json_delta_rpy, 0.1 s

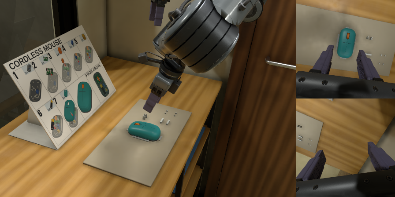R 501 -207 287, 3 13 -99, 54 -83 -10, 94. L 350 174 143, 36 0 -93, 0 -100 0, 53. Base. Camera 66 952 646, 31 -80 -51, -92 -39 5

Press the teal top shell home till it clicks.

{"left": {"position": {"x": -0.2, "y": 0.5, "z": -0.8}, "grip": 0.99}}
